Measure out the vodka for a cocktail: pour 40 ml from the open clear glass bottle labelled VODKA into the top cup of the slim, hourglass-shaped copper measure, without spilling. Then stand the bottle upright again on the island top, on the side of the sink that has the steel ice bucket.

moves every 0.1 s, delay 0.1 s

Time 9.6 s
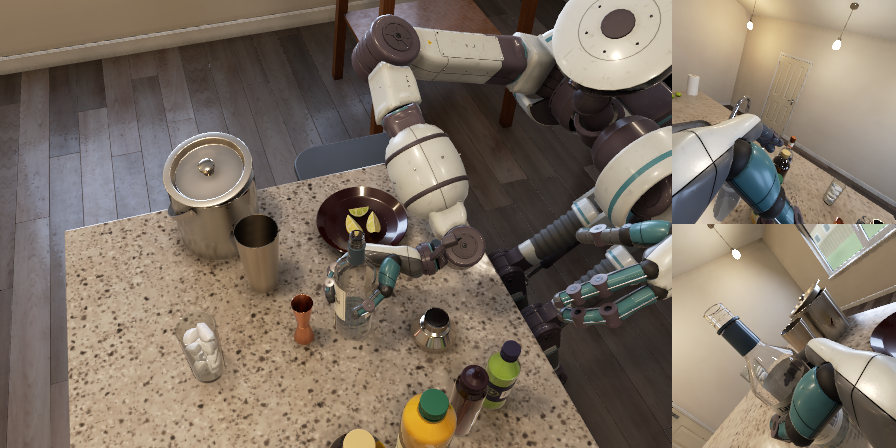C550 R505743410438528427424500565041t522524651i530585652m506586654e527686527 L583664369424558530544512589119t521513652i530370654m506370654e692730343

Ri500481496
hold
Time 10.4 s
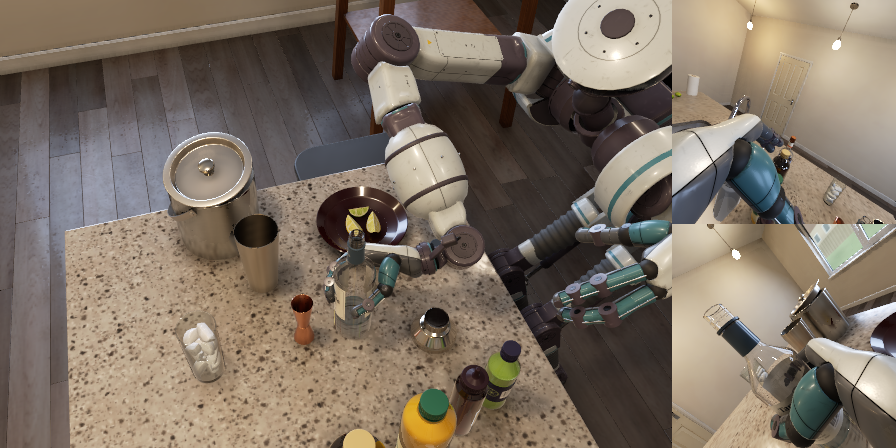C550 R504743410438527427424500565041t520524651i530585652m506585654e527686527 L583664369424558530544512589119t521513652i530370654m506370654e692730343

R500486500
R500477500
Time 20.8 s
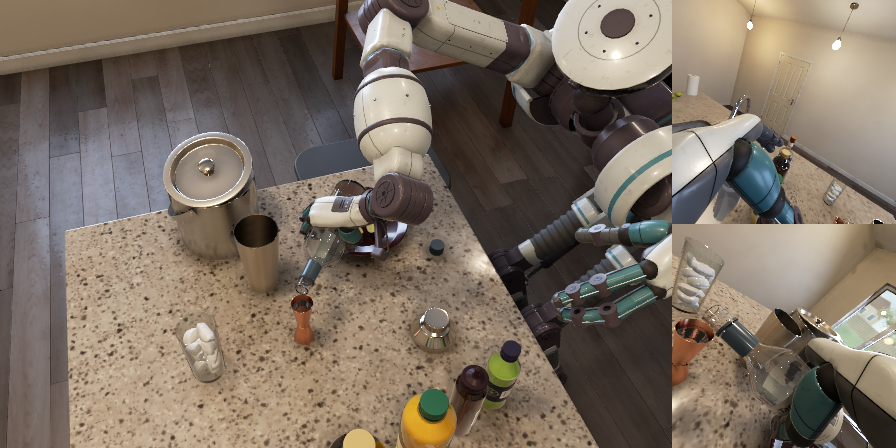C550 R497746448494598521408486536042t520523652i530585653m506585654e531670538 L583664369424558530544512589119t521513652i530370654m506370654e692730343

hold
hold
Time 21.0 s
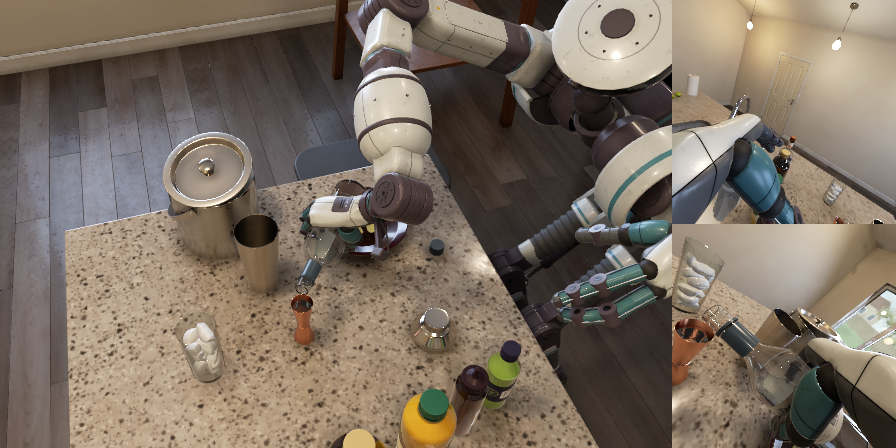C550 R497746448494598521408486536042t520523652i530585653m506585654e531670538 L583664369424558530544512589119t521513652i530370654m506370654e692730343

hold
hold
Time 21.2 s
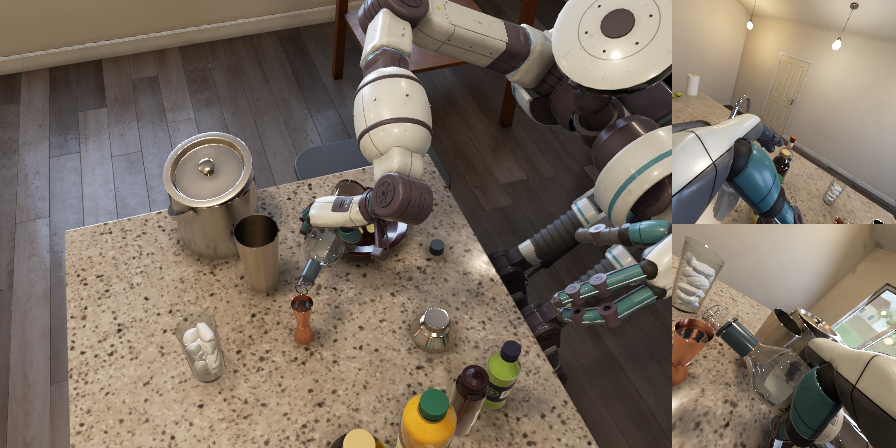C550 R497746448494598521408486536042t520523652i530585653m506585654e531670538 L583664369424558530544512589119t521513652i530370654m506370654e692730343

hold
hold
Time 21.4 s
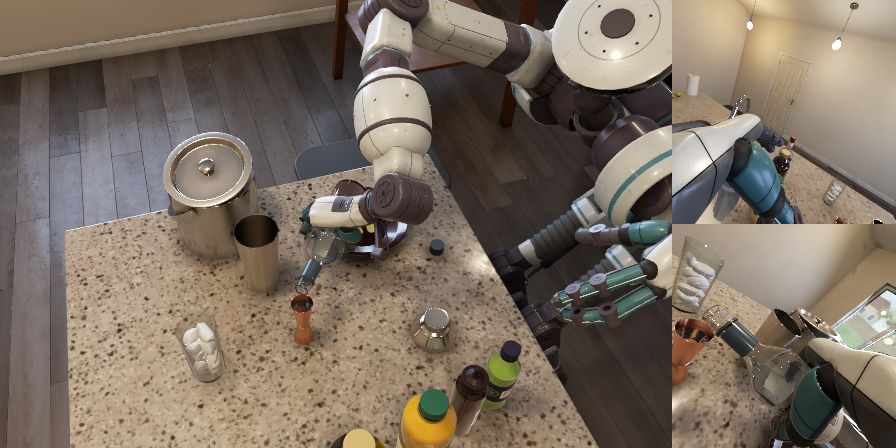C550 R497746448494598521408486536042t520523652i530585653m506585654e531670538 L583664369424558530544512589119t521513652i530370654m506370654e692730343

Rt504530494
hold
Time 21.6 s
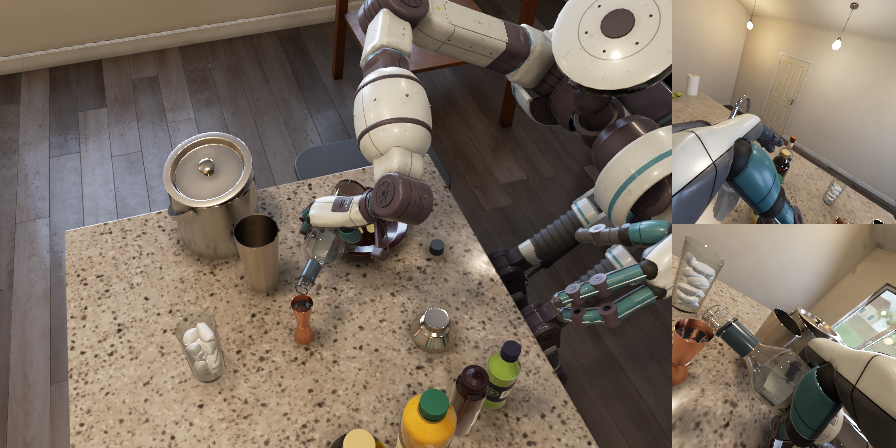C550 R497746448494598521408486536042t520523651i530585653m506584654e531670538 L583664369424558530544512589119t521513652i530370654m506370654e692730343

hold
hold
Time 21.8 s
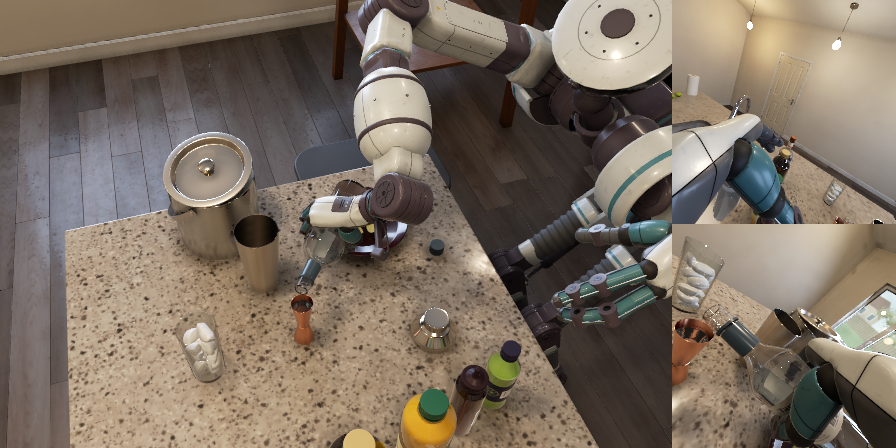C550 R497746448494598521408486536041t521523651i530585653m506584654e531670538 L583664369424558530544512589119t521513652i530370654m506370654e692730343

hold
hold
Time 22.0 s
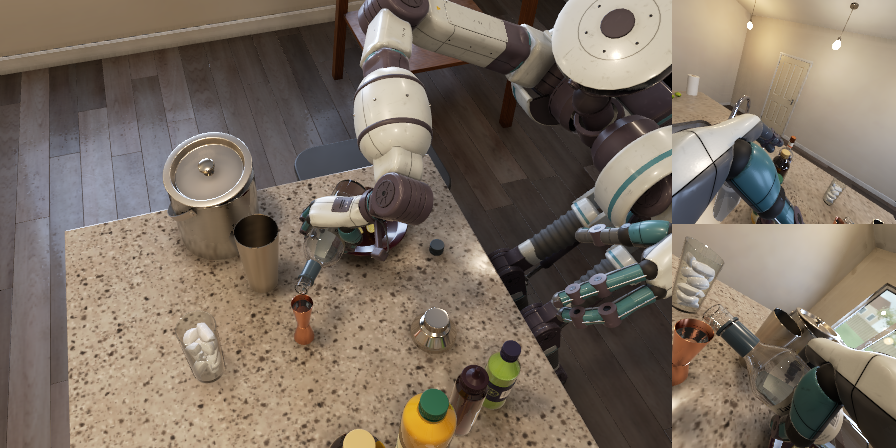C550 R497746448494598521408486536042t521523651i530585653m506584654e531670538 L583664369424558530544512589119t521513652i530370654m506370654e692730343

hold
hold
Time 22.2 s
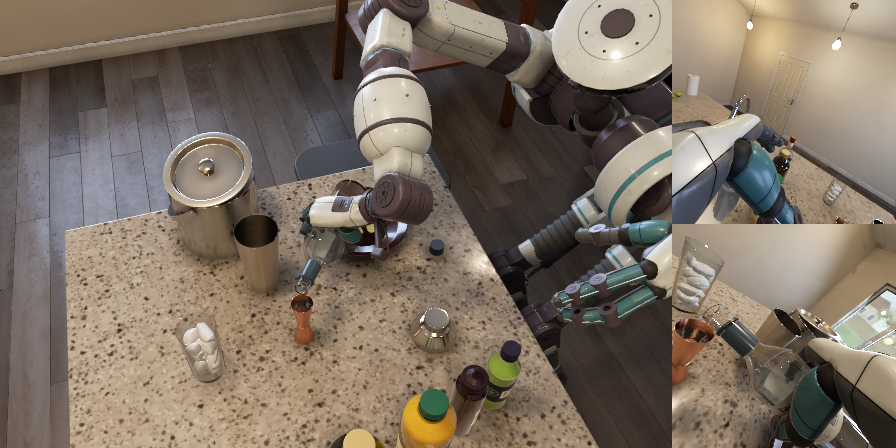C550 R497746448494598521408486536042t521523651i530585653m506584654e531670538 L583664369424558530544512589119t521513652i530370654m506370654e692730343

R501496499497500501500
R501494499493500503500m500483492
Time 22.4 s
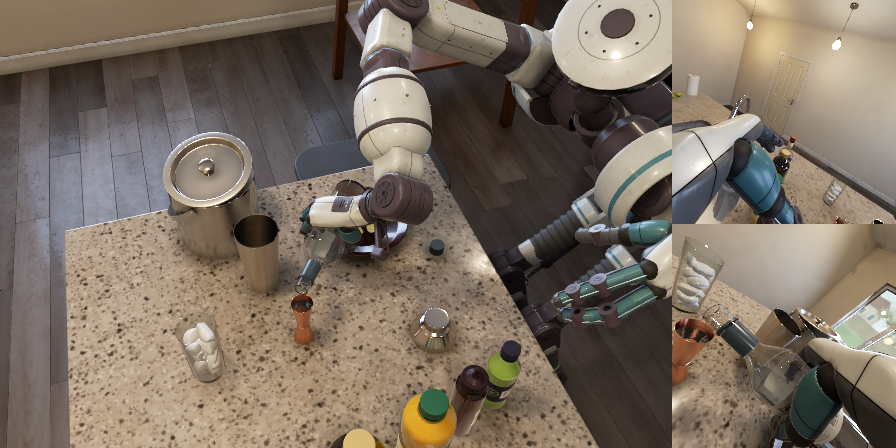C550 R498746448493598519408486536042t521523651i530585653m506584654e531670539 L583664369424558530544512589119t521513652i530370654m506370654e692730343

R500491499488500504500
R501488497485500505500e498496523
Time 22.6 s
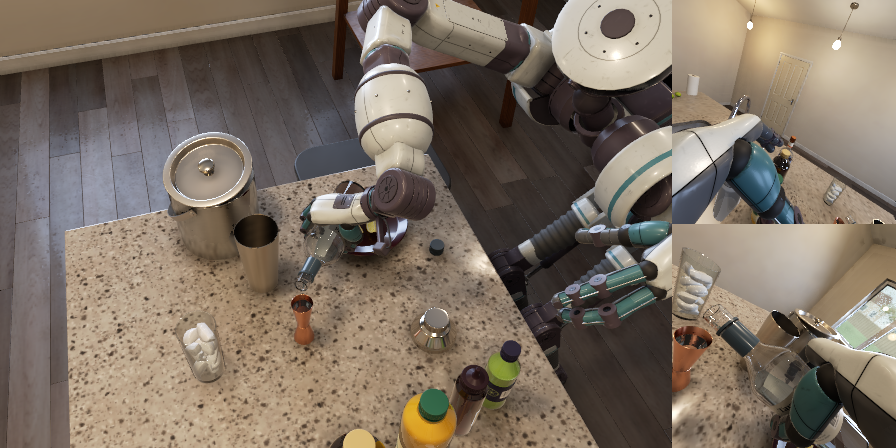C550 R497745447490599514408486537041t521523651i530586653m506584654e530669541 L583664369424558530544512589119t521513652i530370654m506370654e692730343

R502485495483501506500e500494521
R504483491483501507500
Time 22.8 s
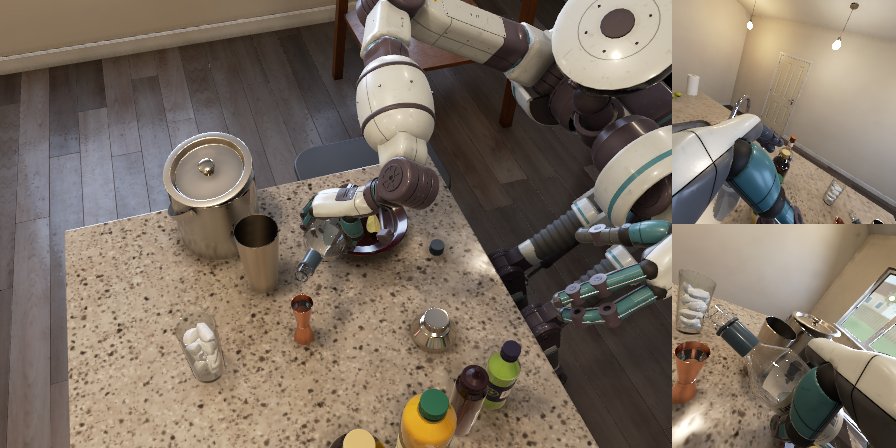C550 R497742445485599498409487539042t521523651i530586653m506584654e530668548 L583664369424558530544512589119t521513652i530370654m506370654e692730343

R505481488484502508500
R506480487484502507500
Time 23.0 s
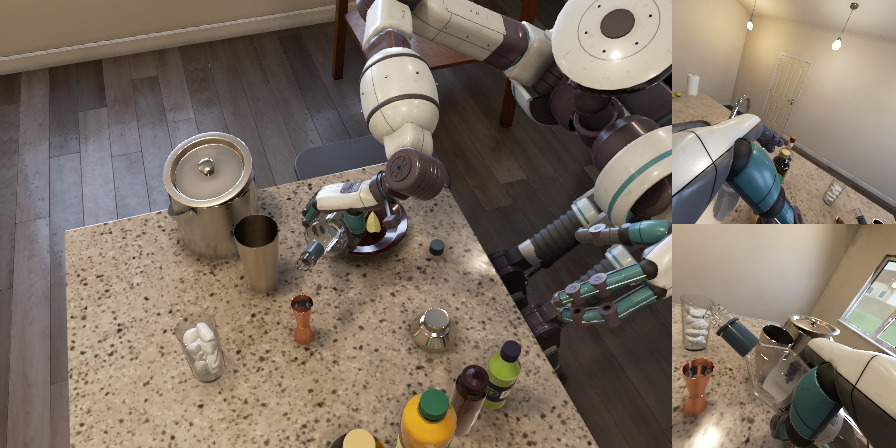C550 R498739443480597489410486541042t521523651i530586653m506584654e530668549 L583664369424558530544512589119t521513652i530370654m506370654e692730343

R507480486484502507500
R507480485484503507500
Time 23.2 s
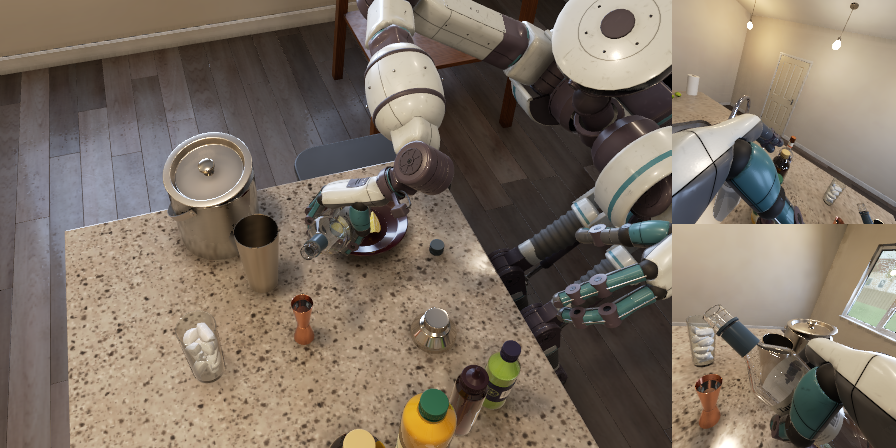C550 R499734439473593474412487545041t521523651i530586653m506584654e530667552 L583664369424558530544512589119t521513652i530370654m506370654e692730343

R508480484484503508500
R508482483484503508500
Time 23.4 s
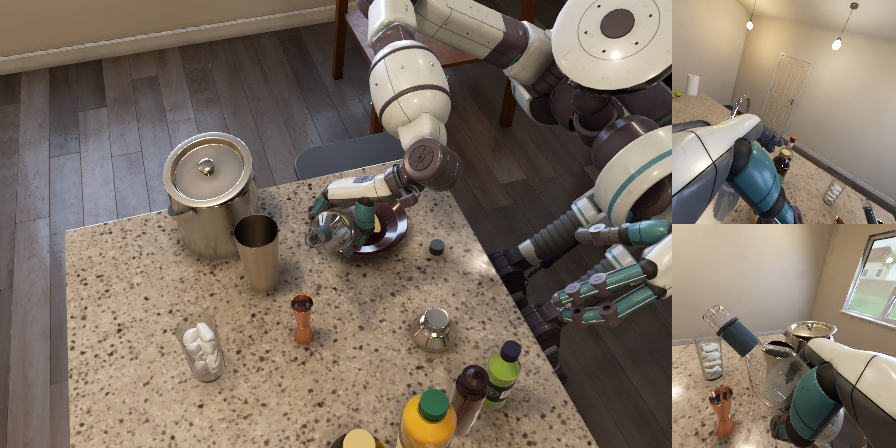C550 R500730436468589466413487548041t521523651i530586653m505584654e530667552 L583664369424558530544512589119t521513652i530370654m506370654e692730343

R507485483484502507500
R507487483485502507500
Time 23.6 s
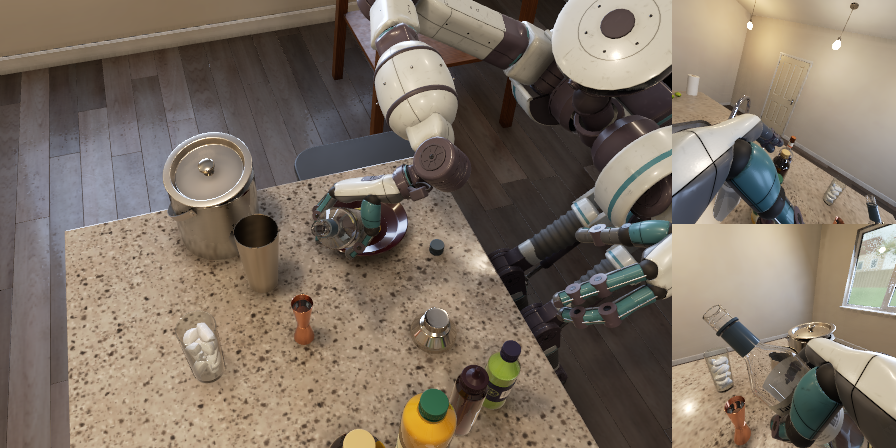C550 R501727431462582456415488552041t521523651i530586653m505584654e530667552 L583664369424558530544512589119t521513652i530370654m506370654e692730343

R507490484485503508500
R507492483484503508500
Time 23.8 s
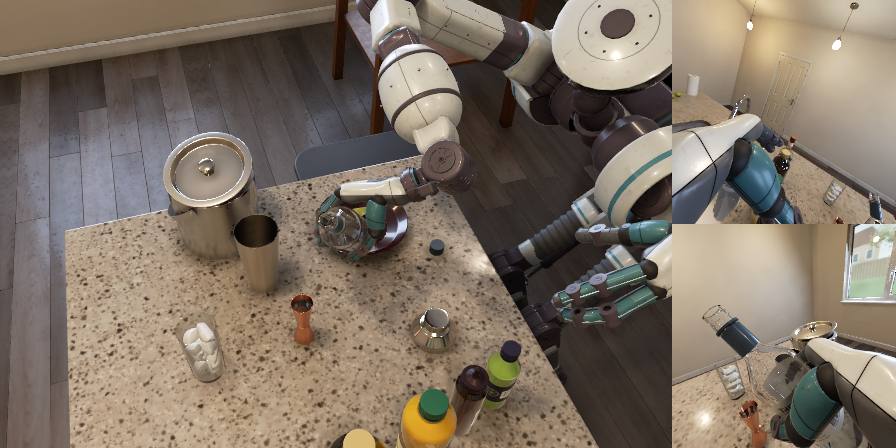C550 R502724427455571446417490555041t521523651i530586653m505584654e530668549 L583664369424558530544512589119t521513652i530370654m506370654e692730343

R507494483484503507500
R507497483484503507500e499507484
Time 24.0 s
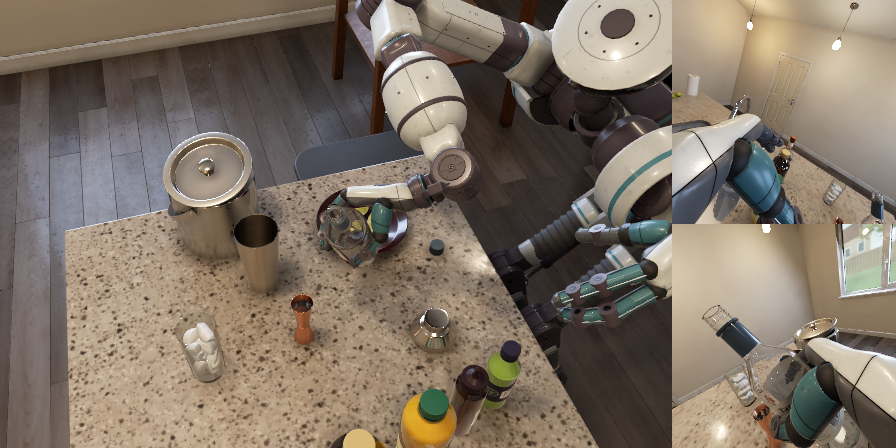C550 R503722423451564440419491558041t521523651i530586653m505584654e529669548 L583664369424558530544512589119t521513652i530370654m506370654e692730343

R507500482484503508500e499509480
R507503482484503508500e498513478
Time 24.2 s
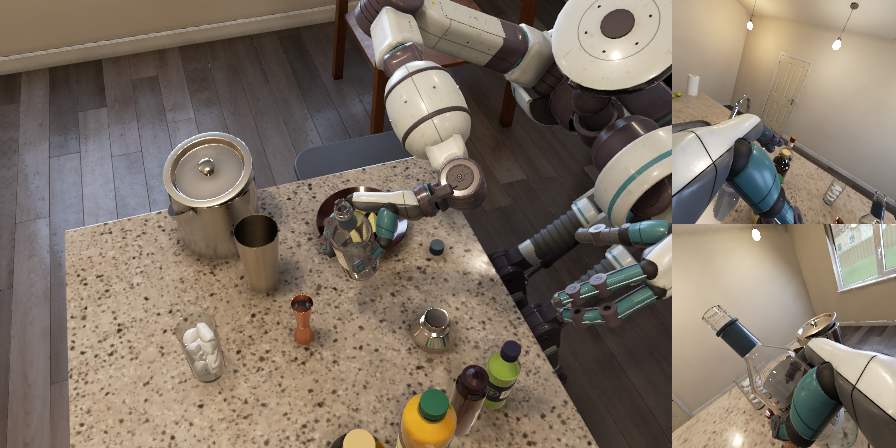C550 R505722418445550433421495561041t520523651i530586653m505584653e529672542 L583664369424558530544512589119t521513652i530370654m506370654e692730343

R508512482484502508500e497519475
R507522483485502507500
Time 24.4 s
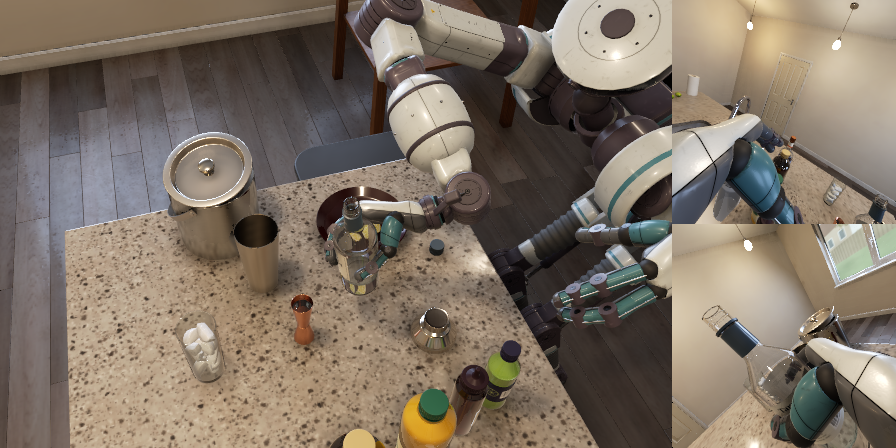C550 R506723414441538429422497563041t520523651i530586653m505584653e528676537 L583664369424558530544512589119t521513652i530370654m506370654e692730343

R504530489490502505500
R502533495495501502500
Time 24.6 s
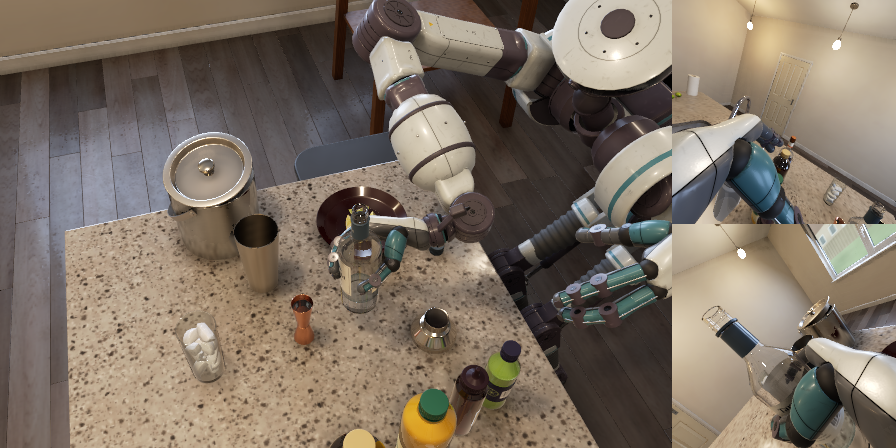C550 R507730411438529427423499564041t520523651i530585653m505584653e527682532 L583664369424558530544512589119t521513652i530370654m506370654e692730343

R501530499
R501523501
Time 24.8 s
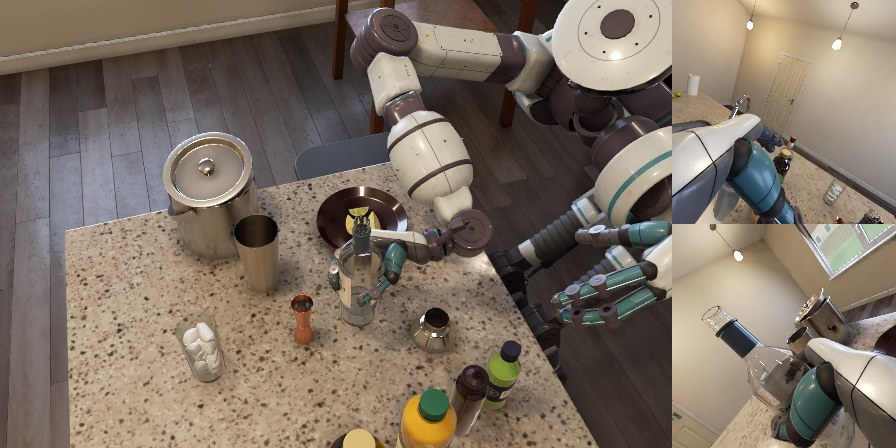C550 R507737410438528426423500564041t520523651i530585653m505584653e526687530 L583664369424558530544512589119t521513652i530370654m506370654e692730343

R501515501
R501511500
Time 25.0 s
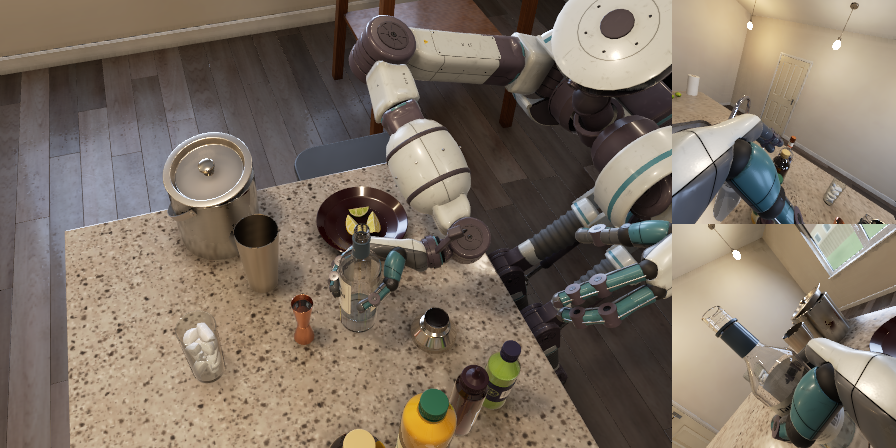C550 R507740411438527426423500564041t520523651i530585653m505584653e526689529 L583664369424558530544512589119t521513652i530370654m506370654e692730343

R501507500
R500504501
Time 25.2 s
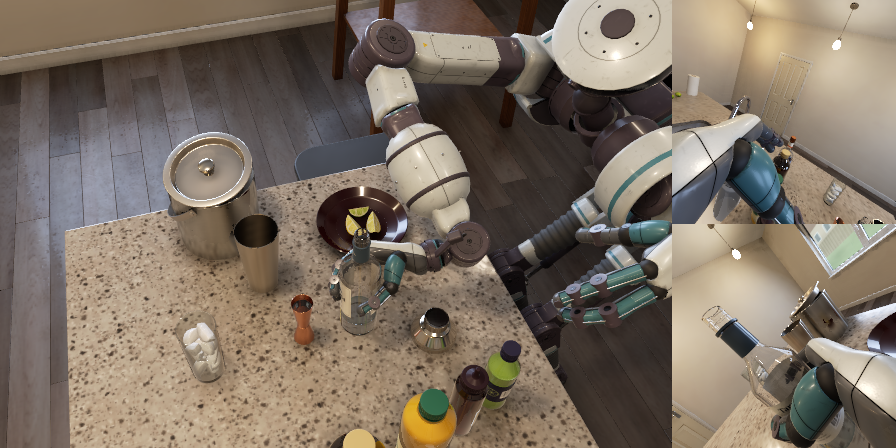C550 R507742410438528426423500564041t520523651i530585653m505584653e525690528 L583664369424558530544512589119t521513652i530370654m506370654e692730343

R500501501t505529495m501483491
hold
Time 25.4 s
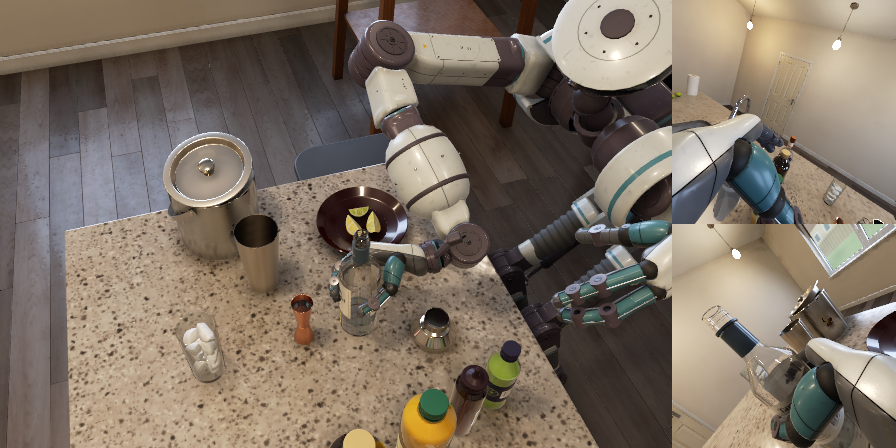C550 R507743411438528426423500564041t521523651i530585653m505584653e525690528 L583664369424558530544512589119t521513652i530370654m506370654e692730343

hold
hold
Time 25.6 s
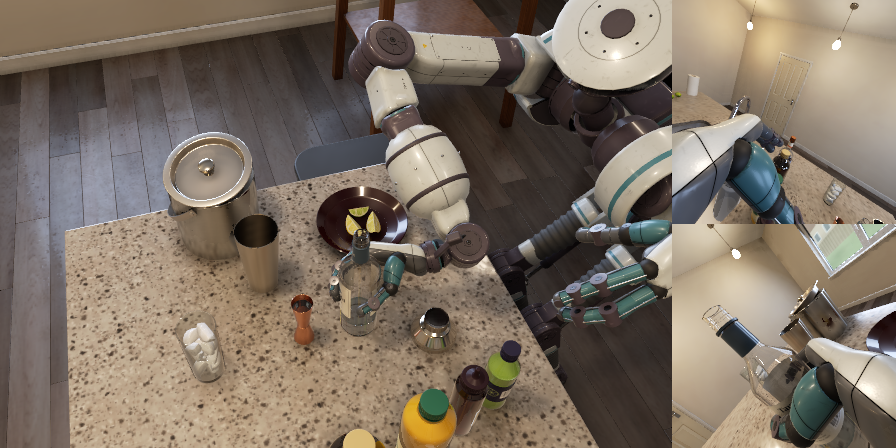C550 R507743411438527426423500564041t521523651i530585653m505584653e525691528 L583664369424558530544512589119t521513652i530370654m506370654e692730343

R501501500500500500500t502515498i500491498m501491496
Rt499500500i500499500m500499500
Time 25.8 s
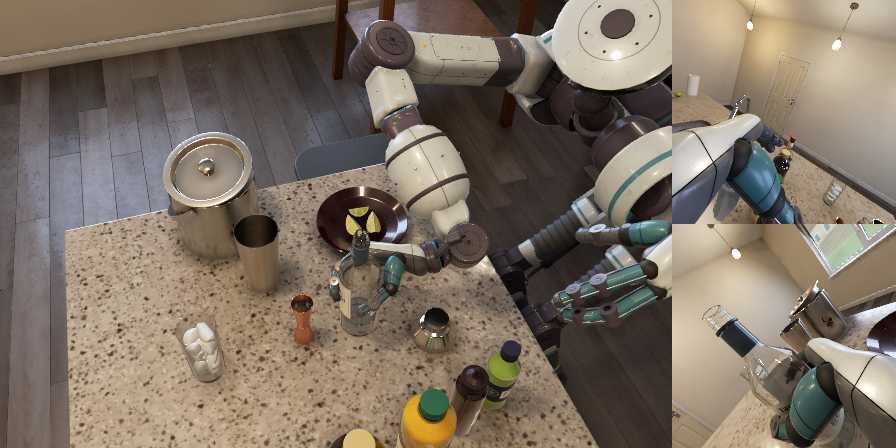C550 R507743411438527426423500564042t521523651i530586653m506584653e525691528 L583664369424558530544512589119t521513652i530370654m506370654e692730343

Rt500499500i500501500m500501500
hold
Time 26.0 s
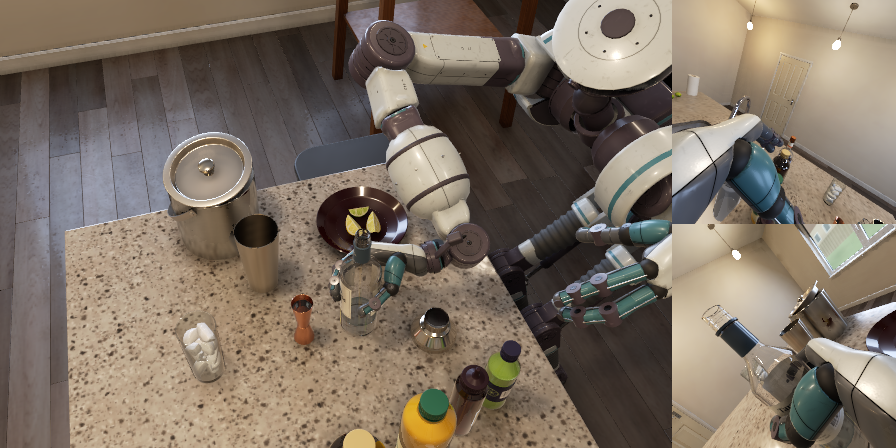C550 R507743411438527426423500564046t521520651i530587653m506586654e525691528 L583664369424558530544512589119t521513652i530370654m506370654e692730343

Rt500501500i500501500m500501500
Rt500501500
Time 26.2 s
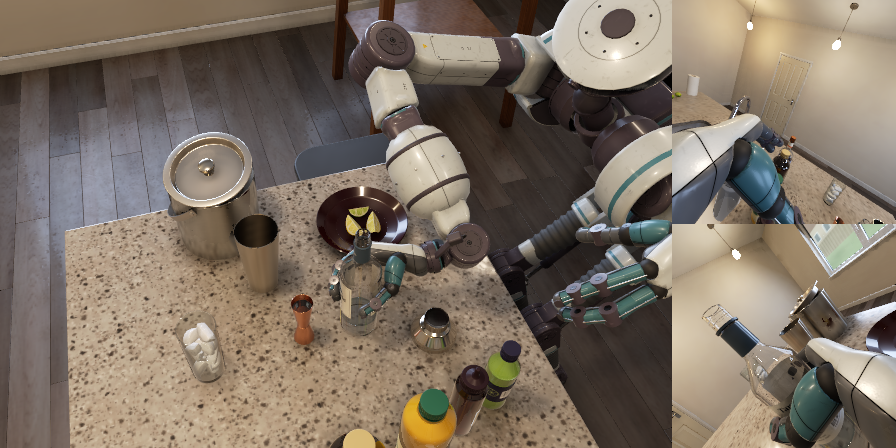C550 R507743411438527426423500564047t521520651i530588653m506586654e525691528 L583664369424558530544512589119t521513652i530370654m506370654e692730343

Rt500497500i500505500m500505499
Rt500492501i500512501m500514500
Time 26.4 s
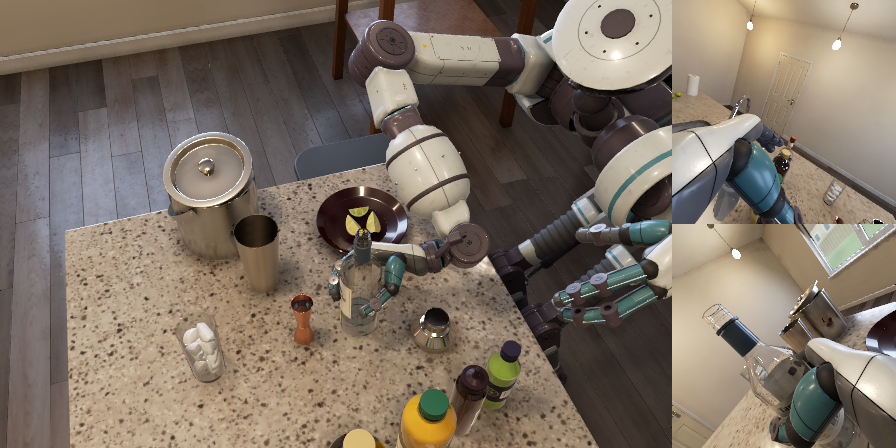C550 R507743411438527426423500564048t521520651i530589653m506587654e525691528 L583664369424558530544512589119t521513652i530370654m506370654e692730343

Rt501486502i499518501m500520500
Rt501486501i500518500m500517501
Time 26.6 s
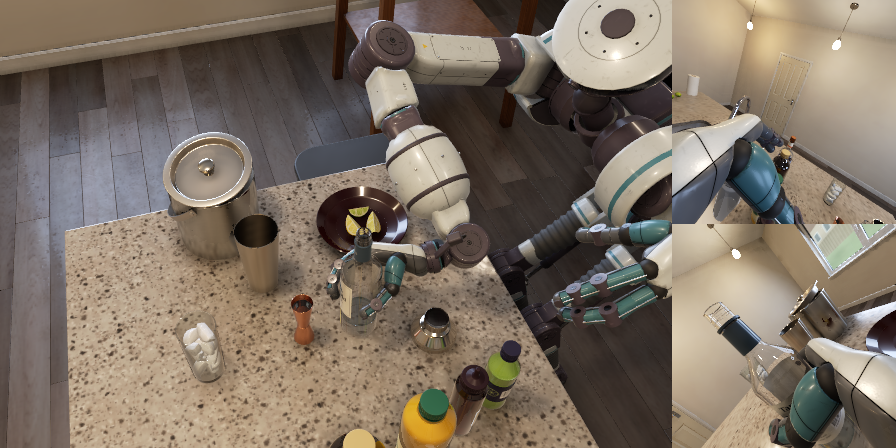C550 R507743411438527426423500564066t521513652i530600654m506599654e525691528 L583664369424558530544512589119t521513652i530370654m506370654e692730343

Rt500489501i500513500m500513501
Rt500491500i500509500m500510500
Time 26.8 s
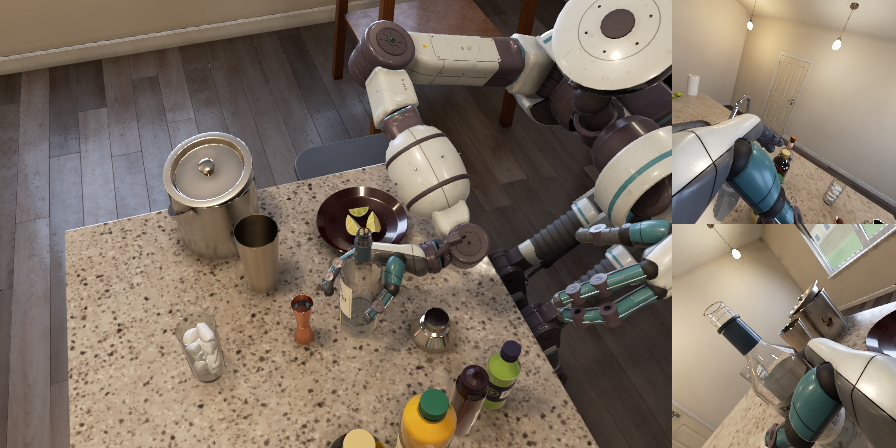C550 R507743411438528426423500564081t521506653i530608654m506607654e525691528 L583664369424558530544512589119t521513652i530370654m506370654e692730343

Rt500490500i500508500m500510500
Rt500489500i500509500m500511500
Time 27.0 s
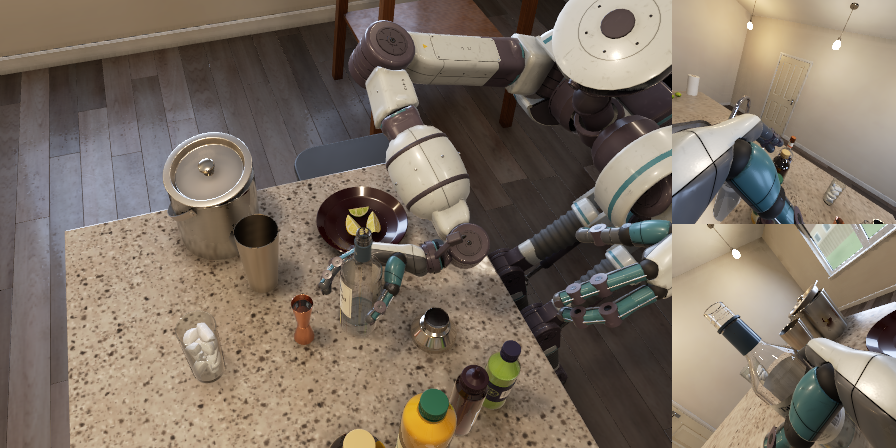C550 R507743411438528426423500564096t521499653i530615654m506614654e525691528 L583664369424558530544512589119t521513652i530370654m506370654e692730343

Rt500491499i500509500m500510500
Rt500495500
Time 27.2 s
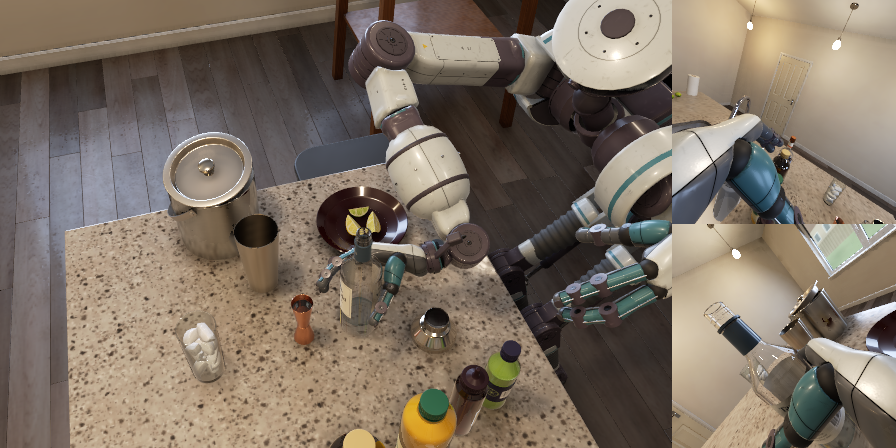C550 R507743411438528426423500564107t521492653i530620654m505620654e525691528 L583664369424558530544512589119t521513652i530370654m506370654e692730343

Rt500499500i500503500
Rt500501500
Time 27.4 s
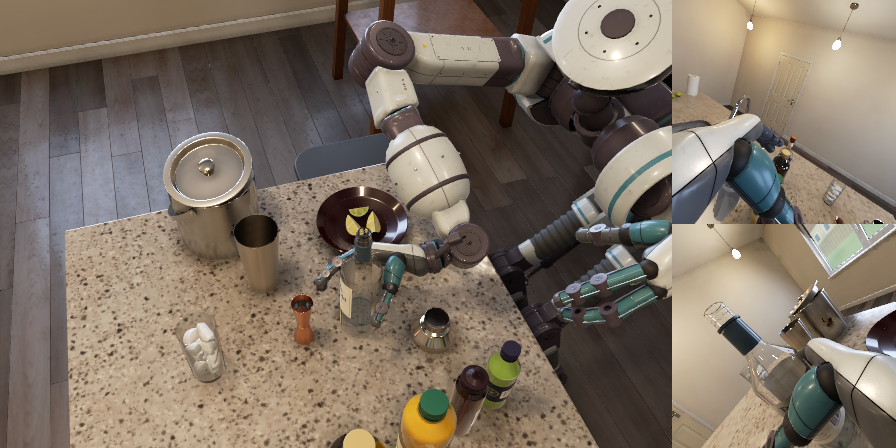C550 R507743411438528426423500564114t521489653i530624654m505624654e525691528 L583664369424558530544512589119t521513652i530370654m506370654e692730343

R501499502
R504498506t500502500
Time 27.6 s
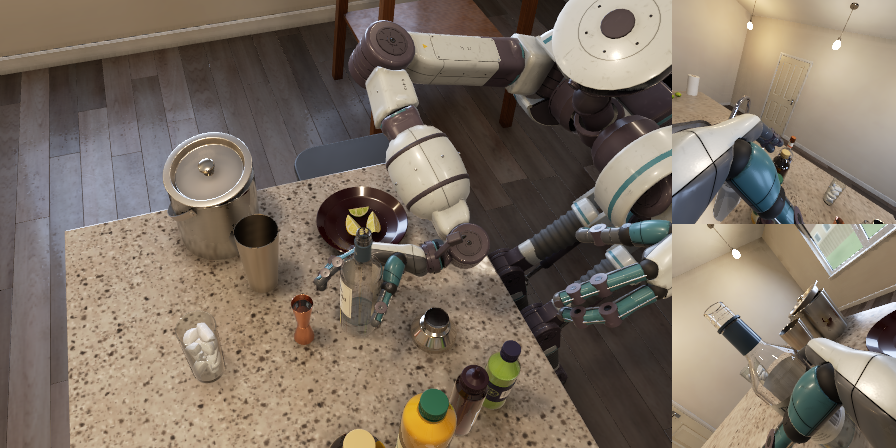C550 R507743411438528426423500564113t521491653i530624654m505624654e525691528 L583664369424558530544512589119t521513652i530370654m506370654e692730343

R509496511
R514494516
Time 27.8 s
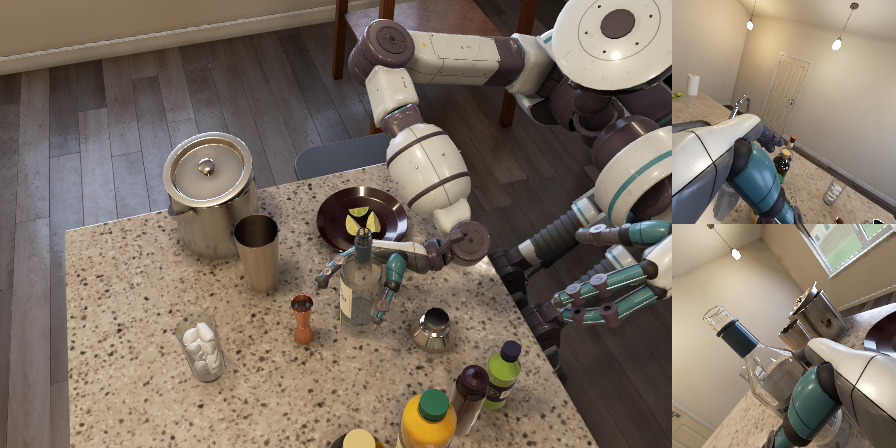C550 R509742413438528426423500564112t521492653i530624654m505624654e525690530 L583664369424558530544512589119t521513652i530370654m506370654e692730343

R519491523e501488511
R524487529e506472512
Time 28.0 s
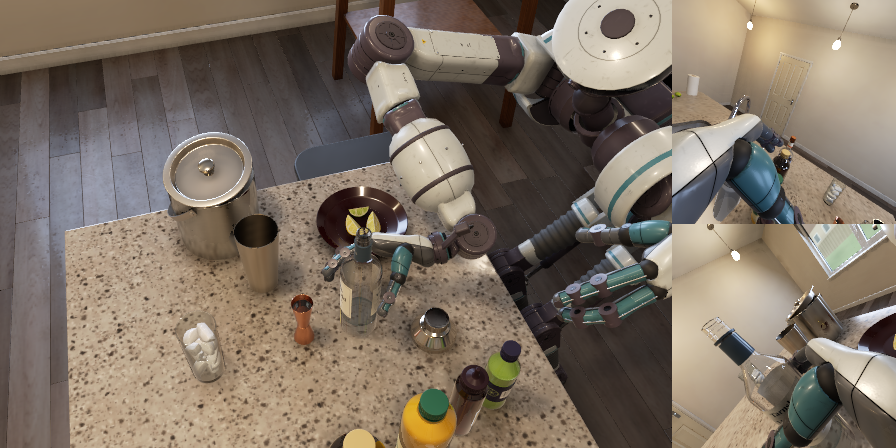C550 R513740418438527426423500564112t521492653i530624654m505624654e525688532 L583664369424558530544512589119t521513652i530370654m506370654e692730343

R526483533e510464513
R527478532e508469516
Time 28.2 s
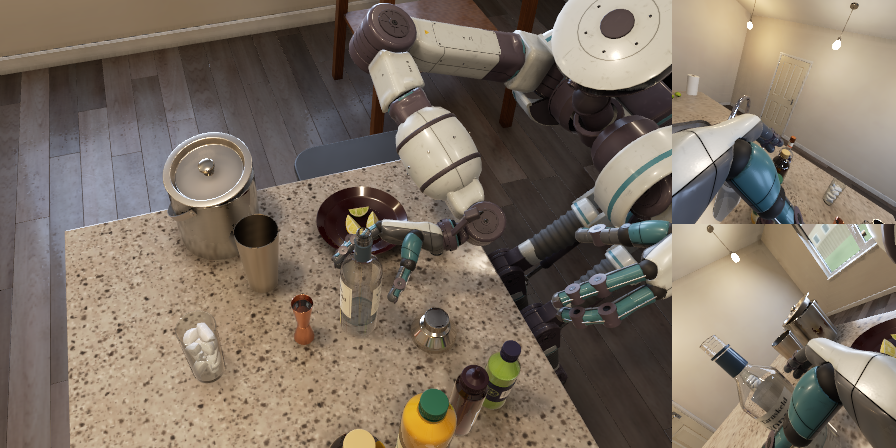C550 R519737425438527426423500564112t521492653i530624654m505624654e527680535 L583664369424558530544512589119t521513652i530370654m506370654e692730343

R526475530
R523472529
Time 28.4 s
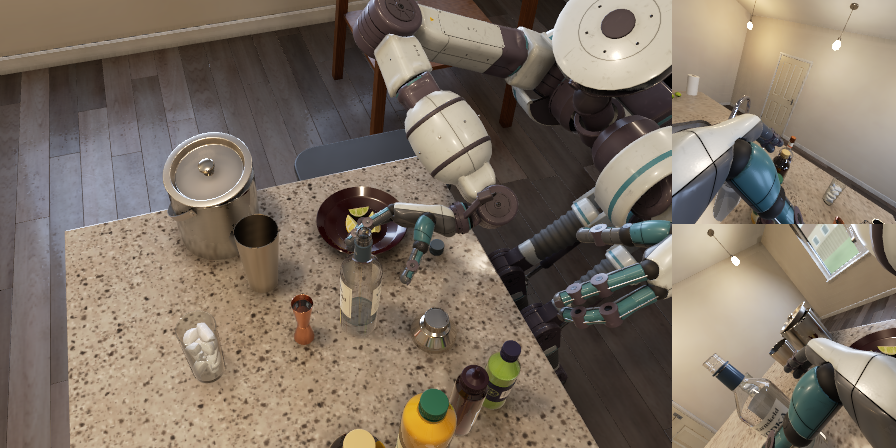C550 R524733430438527426423500564112t521492653i530624654m505624654e528677537 L583663369424558530544512589119t521513652i530370654m506370654e692730343

R519474525
R515478518
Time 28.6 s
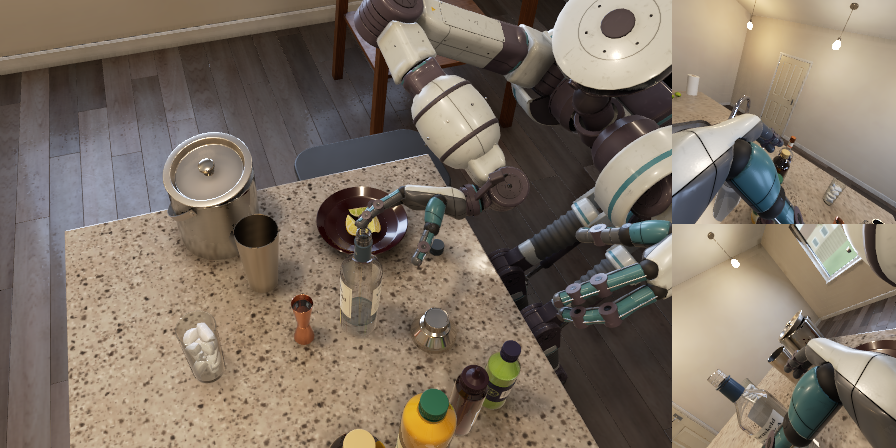C550 R529726437438527426423500564112t521492653i530624654m505624654e529671544 L583664369424558530544512589119t521513652i530370654m506370654e692730343

R510486511
hold
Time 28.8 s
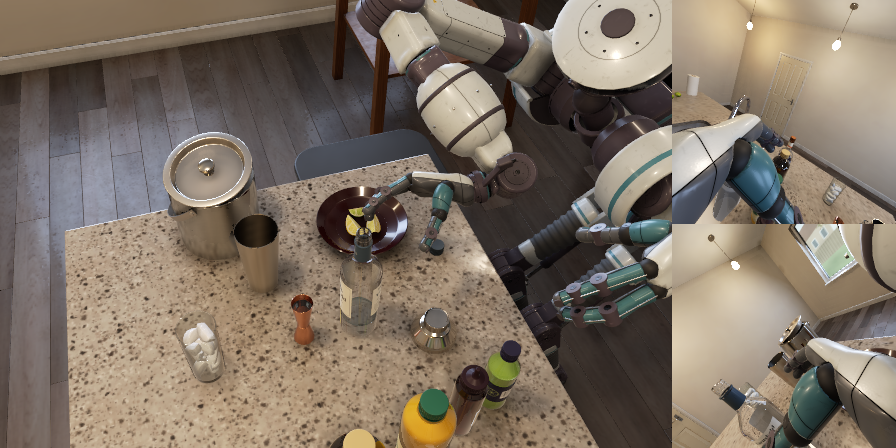C550 R532722440438527426423500564112t521492653i530624654m505624654e530669546 L583663369424558530544512589119t521513652i530370654m506370654e692730343

hold
R499500499
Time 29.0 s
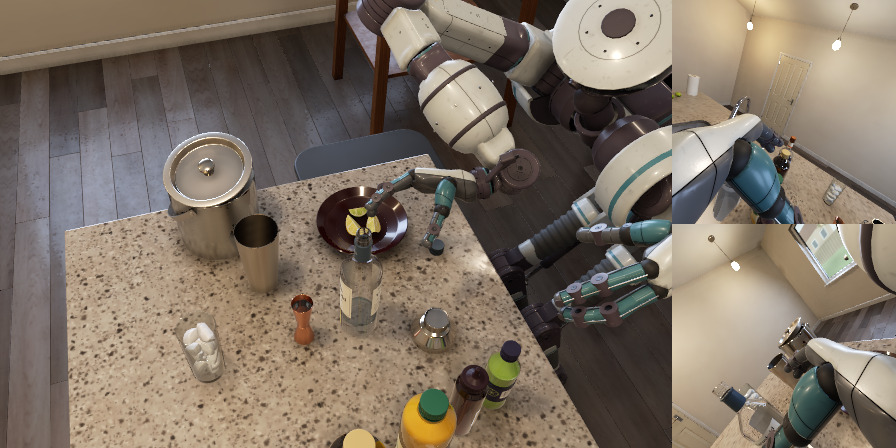C550 R532722440438528426423500564112t521492653i530624654m505624654e530669546 L583664369424558530544512589119t521513652i530370654m506370654e692730343

hold
hold
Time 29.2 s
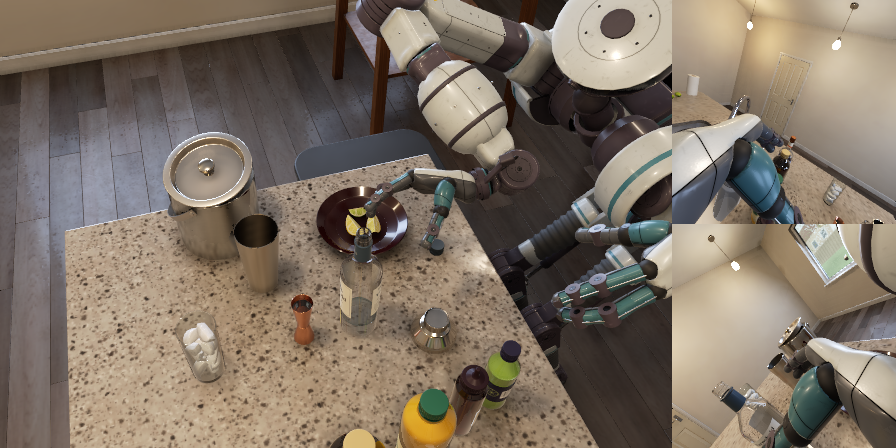C550 R532722440438528426423500564112t521492653i530624654m505624654e530669546 L583664369424558530544512589119t521513652i530370654m506370654e692730343

hold
hold
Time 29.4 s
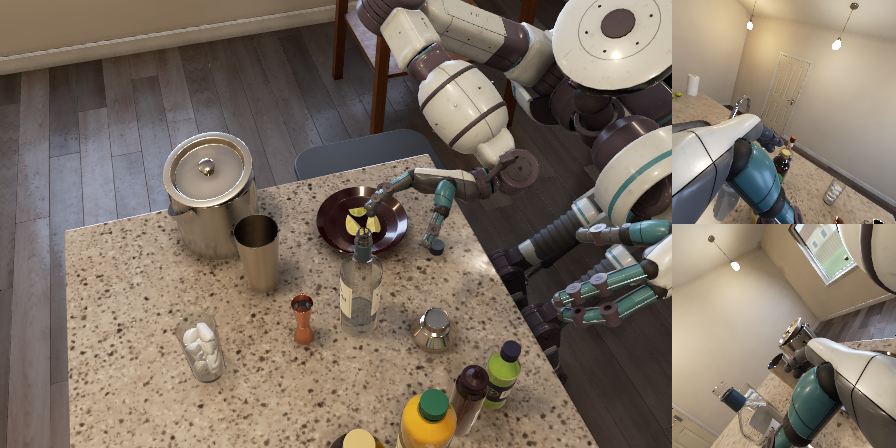C550 R532722440438527426423500564112t521492653i530624654m505624654e530669546 L583664369424558530544512589119t521513652i530370654m506370654e692730343

hold
hold
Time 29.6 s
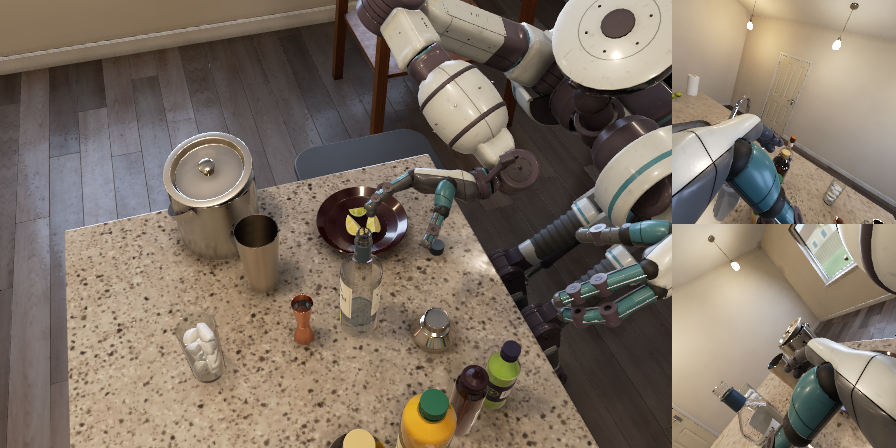C550 R532722440438527426423500564112t521492653i530624654m505624654e530669546 L583664369424558530544512589119t521513652i530370654m506370654e692730343

hold
hold
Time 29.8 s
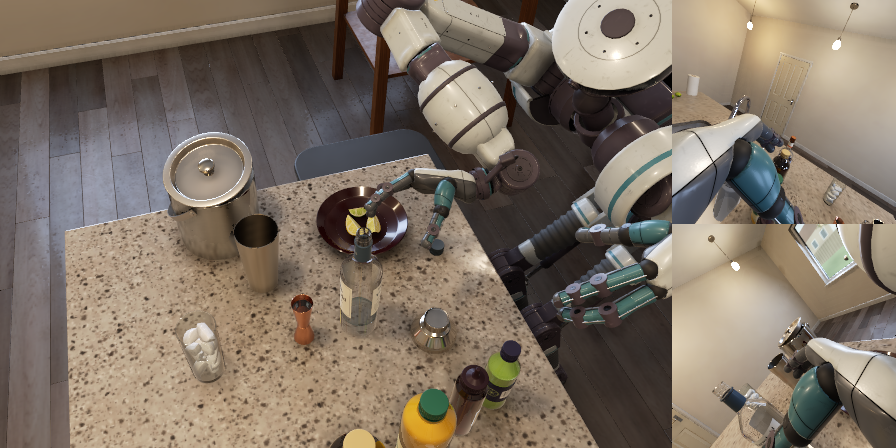C550 R532722440438527426423500564112t521492653i530624654m505624654e530669546 L583664369424558530544512589119t521513652i530370654m506370654e692730343

hold
hold
